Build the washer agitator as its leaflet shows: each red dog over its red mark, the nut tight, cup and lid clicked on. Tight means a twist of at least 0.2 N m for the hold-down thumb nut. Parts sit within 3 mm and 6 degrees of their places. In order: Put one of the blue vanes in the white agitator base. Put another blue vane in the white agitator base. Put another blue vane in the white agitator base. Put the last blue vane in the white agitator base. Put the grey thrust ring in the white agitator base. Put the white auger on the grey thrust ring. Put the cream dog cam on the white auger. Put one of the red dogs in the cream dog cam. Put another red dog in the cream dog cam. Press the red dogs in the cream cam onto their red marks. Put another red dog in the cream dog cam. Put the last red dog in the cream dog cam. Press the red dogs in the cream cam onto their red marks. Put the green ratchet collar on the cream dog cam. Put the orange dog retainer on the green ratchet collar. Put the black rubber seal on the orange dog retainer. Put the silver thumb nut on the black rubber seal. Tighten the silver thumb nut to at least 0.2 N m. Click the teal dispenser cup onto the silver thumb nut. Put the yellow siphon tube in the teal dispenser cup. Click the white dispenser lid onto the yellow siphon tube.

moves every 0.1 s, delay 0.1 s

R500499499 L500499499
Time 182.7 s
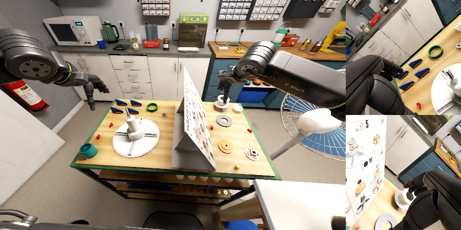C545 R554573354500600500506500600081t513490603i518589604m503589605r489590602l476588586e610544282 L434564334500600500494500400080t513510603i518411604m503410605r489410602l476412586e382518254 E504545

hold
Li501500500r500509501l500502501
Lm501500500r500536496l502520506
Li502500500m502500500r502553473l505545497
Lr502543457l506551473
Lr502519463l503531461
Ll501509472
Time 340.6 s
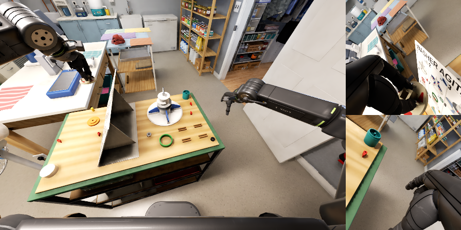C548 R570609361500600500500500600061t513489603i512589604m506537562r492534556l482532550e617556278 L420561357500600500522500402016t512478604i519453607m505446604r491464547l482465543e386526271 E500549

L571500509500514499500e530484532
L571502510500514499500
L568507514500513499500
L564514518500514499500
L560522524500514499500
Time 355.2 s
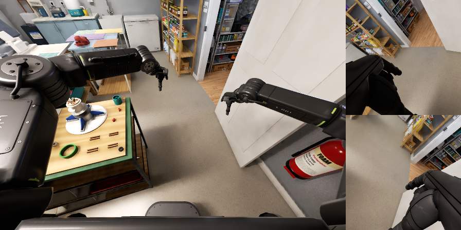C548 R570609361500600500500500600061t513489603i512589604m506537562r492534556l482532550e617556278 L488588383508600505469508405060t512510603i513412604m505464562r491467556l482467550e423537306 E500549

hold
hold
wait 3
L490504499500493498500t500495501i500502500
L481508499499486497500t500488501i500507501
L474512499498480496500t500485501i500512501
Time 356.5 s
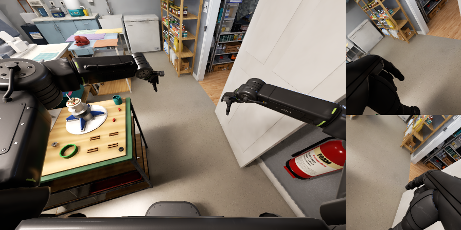C548 R570609361500600500500500600061t513489603i512589604m506537562r492534556l482532550e617556278 L475594384514599507506506400023t512484605i513432605m505464562r491467556l482467550e417539304 E500549

L471513499500477496500t500498500i500510500
L470514500500477496500t500499500i500505500
L471514500501477496500t500497499i500503499
L471514500501477495500t501487497i501512497m500500498r500500498l501500498
L471513499501478495500t500498500i500502500m500499500r501500500l501500500
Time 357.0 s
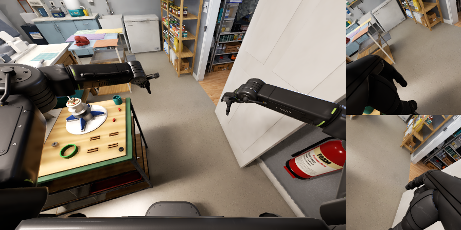C548 R570609361500600500500500600061t513489603i512589604m506537562r492534556l482532550e617556278 L464600384517598512535506406013t513479604i513442605m505464562r491467556l482467550e414541302 E500549

L471513499501478496500t501493499i501507499m500500499r500499499l500500499e496508499
L471513499502477496500t499506502i499494502m500500501r500500501l500500501e497506499
L471514499502477496500t500506501i499495501m500500501
L472514499503477496500
L472514499503477496500
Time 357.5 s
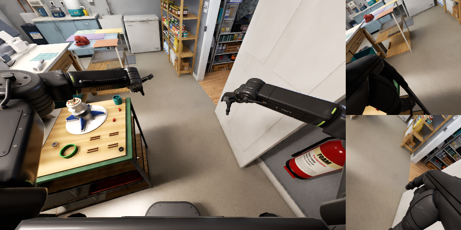C548 R570609361500600500500500600061t513489603i512589604m506537562r492534556l482532550e617556278 L452606385518596520565504424013t513479605i513442605m505463562r492467556l482467550e411544302 E500549

L472514499503477497500
L471513499503478497500
L471514499503478497500
L472514499504477497500e502509501
L472514499504477497500e504510503
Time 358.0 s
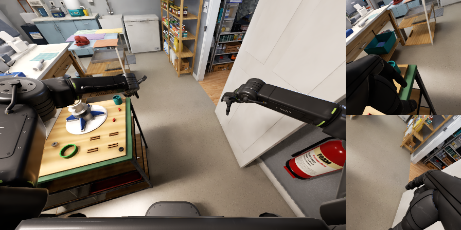C548 R570609361500600500500500600061t513489603i512589604m506537562r492534556l482532550e617556278 L441611385516594529584503446014t513480604i513442605m505463562r492467556l482467550e410548301 E500549

L473514499504477498500e505511503
L472513499504477498500e505511503
L472514499504477498500e507512504
L472514499505477498500
L473514499505478499500
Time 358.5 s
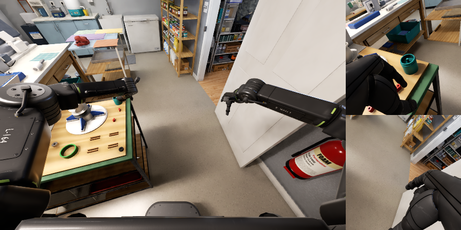C548 R570609361500600500500500600061t513489603i512589604m506537562r492534556l482532550e617556278 L430617386508592538597502475014t513480604i513442605m505463562r492467556l482467550e412552302 E500549

L473514499505478499500
L473513499505478499500
L473514499505477500500
L473514499505477500500
L474514499504477500500
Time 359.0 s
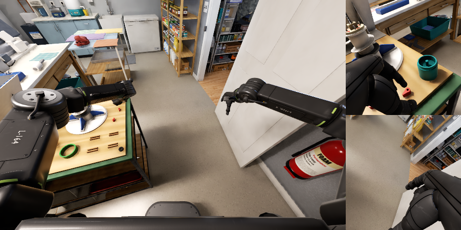C548 R570608361500600500500500600061t513489603i512589604m506537562r492534556l482532550e617556278 L419623386496589545600501507014t513480604i513442605m505463562r492467556l482467550e415558304 E500549

L474514499504478500500
L478518499504482501500
L483521498503486501500
L490517498
hold
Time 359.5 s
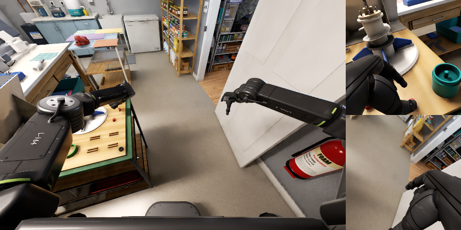C548 R570609361500600500500500600061t513489603i512589604m506537562r492534556l482532550e617556277 L409630386484587547594500533014t513480604i513442605m505463562r492467556l482467550e422566305 E500549

hold
hold
hold
L500502499501500500500
L501505499
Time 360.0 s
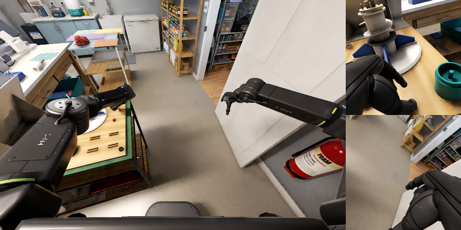C548 R570608361500600500500500600061t513489603i512589604m506537562r492534556l482532550e617556278 L409632386483587547594500534014t513480604i513442605m505463562r492467556l482467550e422567305 E500549

L501512499
L501518499
L500521498
L500519498
hold
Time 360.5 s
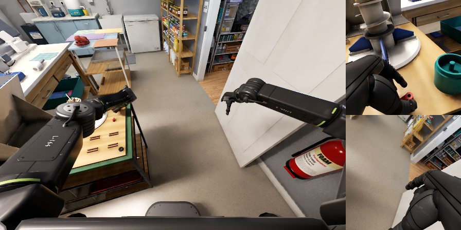C548 R570609361500600500500500600061t513489603i512589604m506537562r492534556l482532550e617556277 L409638387483586547594500534014t513480604i513442605m505463562r492467556l482467550e426571305 E500549

L500506498
hold
hold
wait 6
Lt500494500i500505500
hold
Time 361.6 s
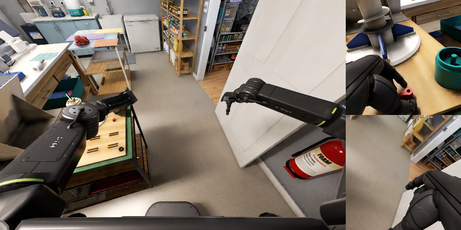C548 R570609361500600500500500600061t513489603i512589604m506537562r492534556l482532550e617556278 L409640387483586547594500534013t513479605i513443605m505463562r492467556l482467550e427573305 E500549

L500499498i500505500
Lt500495500i501505500
Lt500496500i501505500
Lt500496500i501505500
Lt500499499i500502499
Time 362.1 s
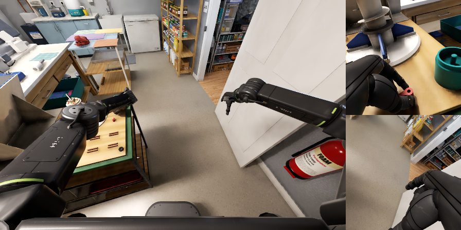C548 R570609361500600500500500600061t513489603i512589604m506537562r492534556l482532550e617556278 L409640387483586547594500534003t513472605i513449606m505463562r492467556l482467550e427573305 E500549

Lt500496498i500505498m500500499r500500499l500500499
Lt500495498i500504498m500500497r500500498l500500498
Lt500494499r500500497
Lm500500497l501499498
Li501504499r500499498
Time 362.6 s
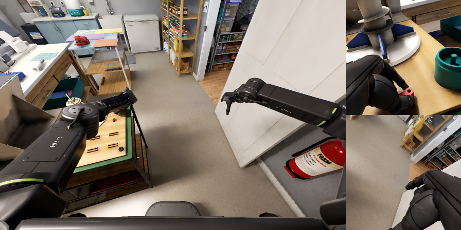C548 R570609361500600500500500600061t513489603i512589604m506537562r492534556l482532550e617556278 L409640387483586547594500534002t513471604i513450605m505463559r492467553l482467548e427573305 E500549

Li501505499m500500498l500499498
hold
L499497498r500499499
L497489493500502500500m500500499e486487499
L494480487500506500500r500500499e466475494
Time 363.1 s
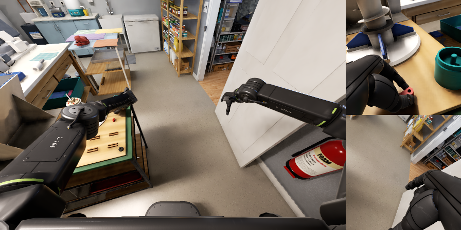C548 R570609361500600500500500600061t513489603i512589604m506537562r492534556l482532550e617556277 L409640386483586547594500534002t513471605i513450605m505463557r492465551l482466546e426572305 E500549

L488474475500512500500t501495498i501506498r500500499e443465484
L483471464500517500500t501494498m500500499l500500499e431462473
L479470456500521500500r500500499
L478469454500522499500
L477469455499523499500
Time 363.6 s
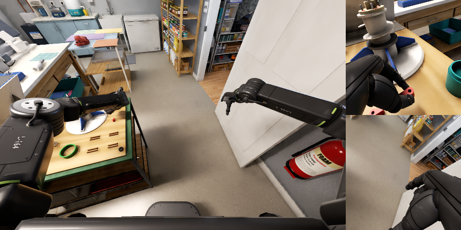C548 R570609361500600500500500600061t513489603i512589604m506537562r492534556l482532550e617556277 L404629376492586550599501515001t513471604i514451605m505463556r492465550l482466545e400557294 E500549

L474469459499524499500
L468468466499524499500
L463467473500524499500
L459466478500524500500e465490439
L457466480501524500500e472492441
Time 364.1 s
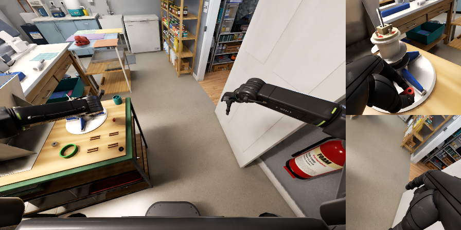C548 R570608361500600500500500600061t513489603i512589604m506537562r492534556l482532550e617556278 L392617362509586549598500482001t513471604i514451605m505463556r492465550l482466545e380550270 E500549

L456466481501524500500e477497443
L456466482500523500500
L456466482500523500500
L456466484500524500500
L457470491501524500500
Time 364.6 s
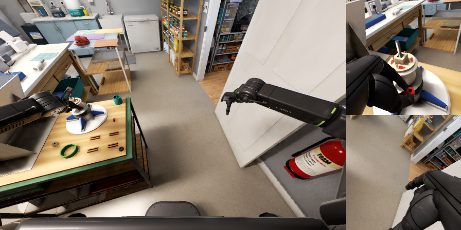C548 R570608361500600500500500600061t513489603i512589604m506537562r492534556l482532550e617556278 L375604355525587543587499451001t513471604i514451605m505463556r492465550l482466545e373551249 E500549

L459474501501524500500
L463482517501524500500t501496499i500504499
L467490531501523500500
L473499536502520501500t501495499i500505499
L480506532502516501500
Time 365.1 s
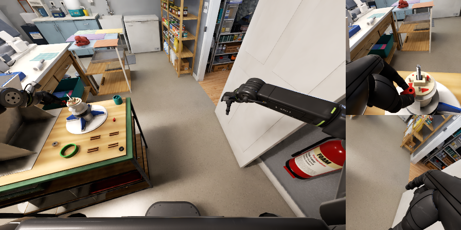C548 R570608361500600500500500600061t513489603i512589604m506537562r492534556l482532550e617556278 L360596359539586532567498426001t513470604i513451605m505463556r492465550l482466545e374549256 E500549

L489507521
L496505510
Lt501494498i501506498
Lt501495499i501505499
Lt501496499
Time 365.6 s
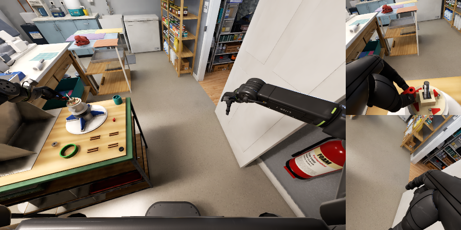C548 R570608361500600500500500600061t513489603i512589604m506537562r492534556l482532550e617556278 L356598366541586529558500419000t513470604i513451605m505463556r492465550l482466545e377550264 E500549

Lt500496499m500500501l501500501
L502500499501499502500r500500501
L503500498502498504500
L504500497502497505500
L504500496503497505500
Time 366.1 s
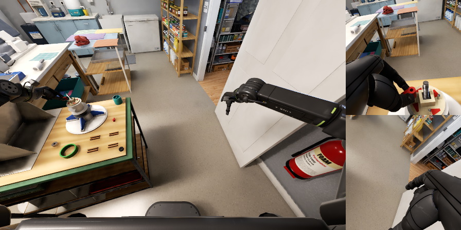C548 R570609361500600500500500600061t513489603i512589604m506537562r492534556l482532550e617556278 L356599366539587531559502419000t513470604i514452606m505463557r492465551l482466546e377549262 E500549

L504501497502497504500
hold
hold
hold
hold
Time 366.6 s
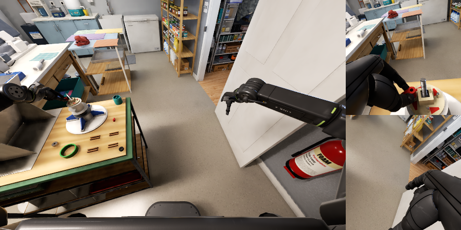C548 R570609361500600500500500600061t513489603i512589604m506537562r492534556l482532550e617556278 L357599365534588534561506421000t513470604i514452606m505463557r492465551l482466546e376549261 E500549

hold
hold
hold
L502499499
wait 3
L501497498501499501500
L501497497502499502500
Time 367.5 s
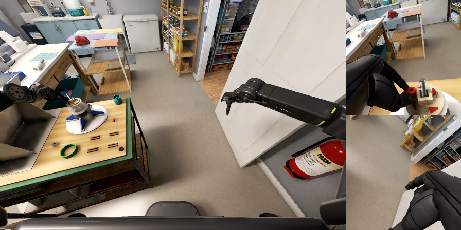C548 R570608361500600500500500600061t513489603i512589604m506537562r492534556l482532550e617556278 L357599365534588534562507421000t513470604i514452606m505463557r492465551l482466546e376549260 E500549

hold
hold
hold
hold
L500499499500499501500
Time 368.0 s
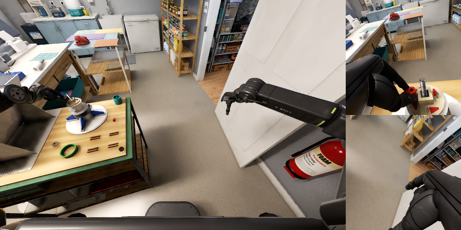C548 R570608361500600500500500600061t513489603i512589604m506537562r492534556l482532550e617556278 L357599365532588535562509422000t513470604i514452606m505463557r492465551l482466546e375549259 E500549

L499499499
hold
hold
hold
L501500498500501500500
L501502498
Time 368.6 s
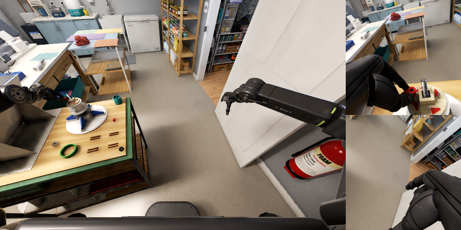C548 R570608361500600500500500600061t513489603i512589604m506537562r492534556l482532550e617556278 L356599365531588536562509422000t513470604i514452606m505463557r492465551l482466546e375549259 E500549

L501504498
L501506499500501500500
L501508499
L501508499
hold
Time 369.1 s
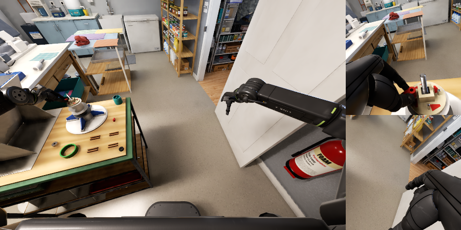C548 R570608361500600500500500600061t513489603i512589604m506537562r492534556l482532550e617556278 L357602365532588535561509422000t513470604i514452606m505463557r492465551l482466546e376550260 E500549

hold
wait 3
L501499500
Lt499497499
L500499500
hold
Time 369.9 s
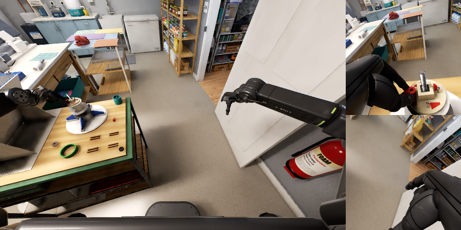C548 R570608361500600500500500600061t513489603i512589604m506537562r492534556l482532550e617556278 L356603365532588535561509422000t513470604i514452606m505463557r492465551l482466546e376550261 E500549

hold
L501499499
hold
hold
Lt500498499i500502499
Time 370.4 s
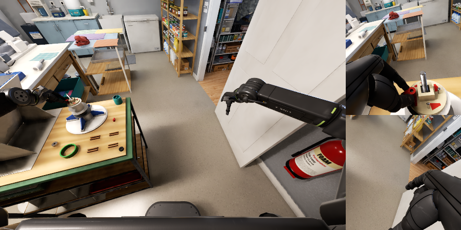C548 R570608361500600500500500600061t513489603i512589604m506537562r492534556l482532550e617556278 L356603365532588535561509422000t512470604i514452606m505463557r492465551l482466546e376550261 E500549

Lt501500500i500501500
Lt500501500i500499500
Lt500502500i500498500
Lt500502500i500498500
Lt500503500i500497500
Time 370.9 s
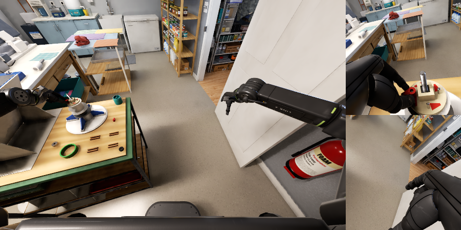C548 R570608361500600500500500600061t513489603i512589604m506537562r492534556l482532550e617556278 L356603365532588535561509422003t513473604i513450606m505463557r492465551l482466546e376550261 E500549

Lt500508500i499491500m500500502r500500502l500500501
Lt500506500m500501503
Lm500501503l500500502
Lm500501503r500500502
Lt500501500m500500502
Ll500500501
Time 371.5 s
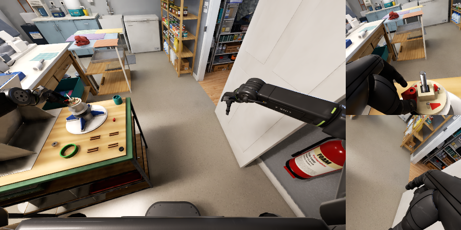C548 R570608361500600500500500600061t513489603i512589604m506537562r492534556l482532550e617556278 L356603365532588535561509422015t512480604i513441606m506464562r492465554l482466549e376550261 E500549

Lm500499501r500500501
L501498498l500500501
L501498496r500501501
L500499494l500501501e500497498
L500499491
L501499488
L503499487
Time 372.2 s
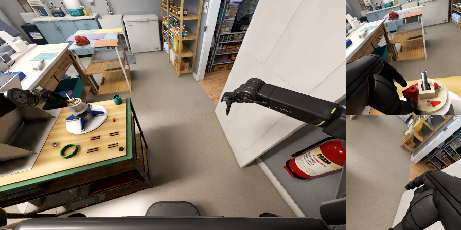C548 R570609361500600500500500600061t513489603i512589604m506537562r492534556l482532550e617556278 L356603364532588535562509422015t512480604i513441606m506463562r492466555l482467550e375550258 E500549

L505499487
L507499488
L508499490
L508499492
L508499495
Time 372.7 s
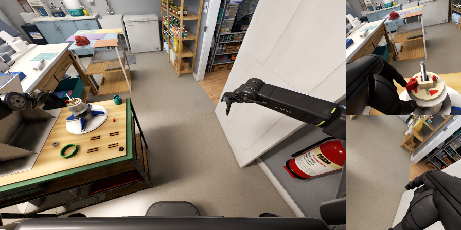C548 R570609361500600500500500600061t513489603i512589604m506537562r492534556l482532550e617556278 L358603360532588535562509422015t512480604i513441606m506463562r492466555l482467550e374550254 E500549

L507499496
L506499497
hold
hold
hold
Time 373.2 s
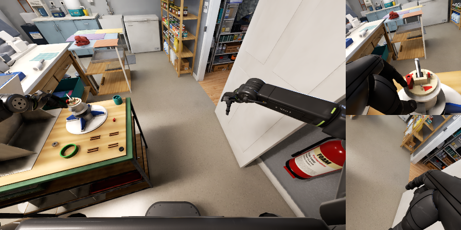C548 R570609361500600500500500600061t513489603i512589604m506537562r492534556l482532550e617556278 L360603359532588535561509422015t512480604i513441606m506463562r492466555l482467550e373550252 E500549

hold
hold
L502498499
hold
hold
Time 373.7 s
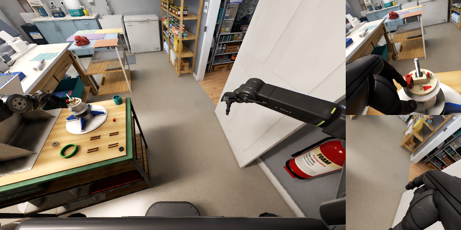C548 R570609361500600500500500600061t513489603i512589604m506537562r492534556l482532550e617556278 L360603359532588535561509422015t512480604i513441606m506463562r492466555l482467550e373550252 E500549

L501499499
hold
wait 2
L500498498
L499497497
L499493497
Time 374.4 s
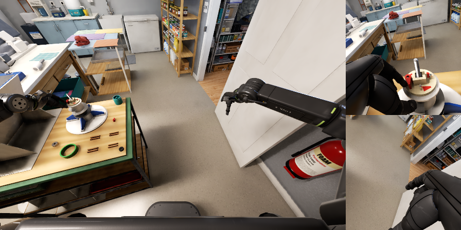C548 R570609361500600500500500600061t513489603i512589604m506537562r492534556l482532550e617556278 L360603358532588535561509422015t512480604i513441606m506463562r492466555l482467550e373550252 E500549

L500487498
L500479499
L501473499
L501477499
hold
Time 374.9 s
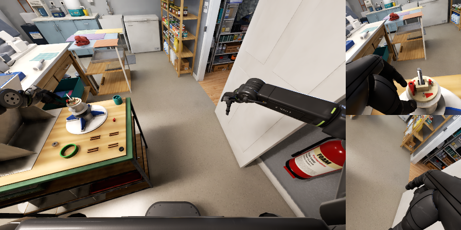C548 R570609361500600500500500600061t513489603i512589604m506537562r492534556l482532550e617556278 L360595358532588535561509422015t512480604i513441606m506463562r492466555l482467550e373549251 E500549

hold
hold
hold
L516492500498506502500i500501499
L531487502497513504500
L543482503496518505500
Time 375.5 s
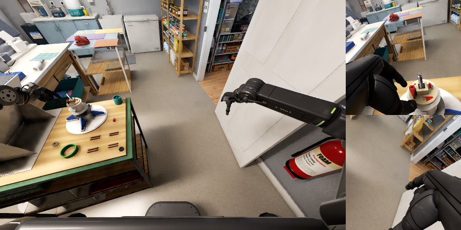C548 R570609361500600500500500600061t513489603i512589604m506537562r492534556l482532550e617556278 L362593358532589533559509420015t512480604i513442605m506463562r492466555l482467550e373549251 E500549

L548481504496520506500
L549482504496520506500
L550485504497521506500
L551490504497521506500
L552494503497521507500
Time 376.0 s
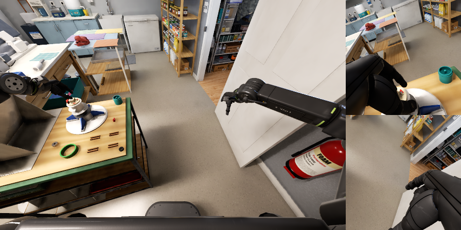C548 R570609361500600500500500600061t513489603i512589604m506537562r492534556l482532550e617556278 L381587360532593520534508406014t512480604i513442605m506463562r492466555l482467550e374547255 E500549

L553497504498521507500
L553499503498521507500
L553500503498521507500e509490522
L552503503499521507500
L549509503499520507500
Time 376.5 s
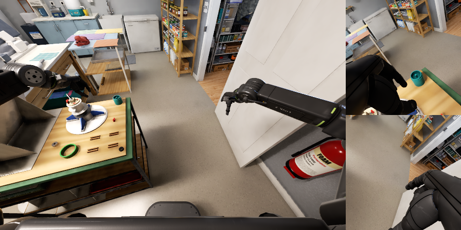C548 R570609361500600500500500600061t513489603i512589604m506537562r492534556l482532550e617556278 L402586362526596508505507400014t512480604i513442605m506463562r492466555l482467550e377543262 E500549

L547517503500520507500
L545523503500520507500
L544527502501521507500
L543529502501521507500
L541528502501519506500
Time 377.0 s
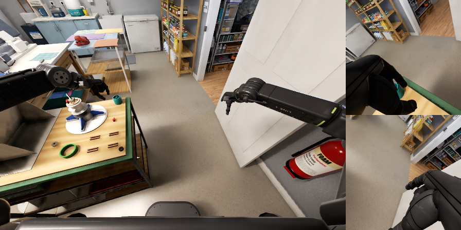C548 R570608361500600500500500600061t513489603i512589604m506537562r492534556l482532550e617556278 L420594363517599501476506403014t512480604i513442605m506463562r492466555l482467550e381543271 E500549

L530520501501514504500
hold
hold
hold
hold
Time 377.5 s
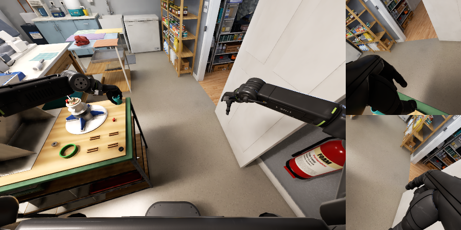C548 R570608361500600500500500600061t513489603i512589604m506537562r492534556l482532550e617556278 L429601364512599500461505408014t512480604i513442605m506463562r492466555l482467550e383545276 E500549

hold
hold
hold
L500500499
L499500499
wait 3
Le502497503
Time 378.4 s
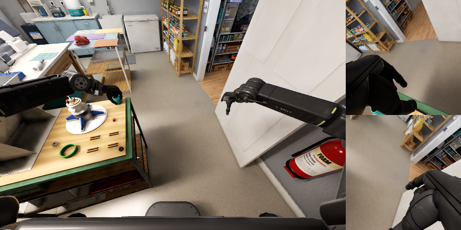C548 R570608361500600500500500600061t513489603i512589604m506537562r492534556l482532550e617556278 L429601364512599500461505408014t512480604i513442605m506463562r492466555l482467550e383545276 E500549

R500495499e499495501 L500494499e502492502
R500487499e499488501 L501486499e502485502
R500477499e499481501 L501477499e501479502
R500469498e499474501 L501470498e501474501
R500468498e499472501 L500468498e501473501
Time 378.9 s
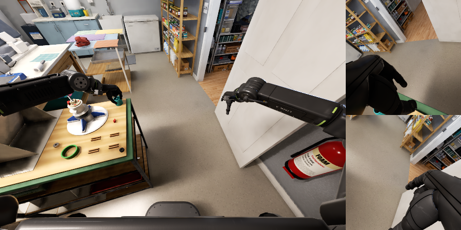C548 R570608361500600500500500600061t513489603i512589604m506537562r492534556l482532550e617556278 L429600364512599500461505408014t512480604i513442605m506463562r492466555l482467550e384544276 E500549

R500472499e499474501 L500472498e501475502
R500473499e499474502 L500472499e501474502
R500473499e499474502 L500473499e501473502
R500475499e499474502 L500475499e501473502
R500481499e499477502 L500481499e501477502
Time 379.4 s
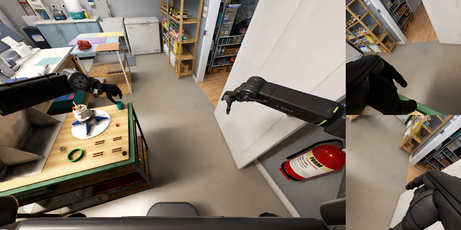C548 R570607361500600500500500600061t513489603i512589604m506537562r492534556l482532550e617557278 L429600364513599500461505408014t512480604i513442605m506463562r492466555l482467550e384545276 E500549

hold
hold
hold
hold
hold
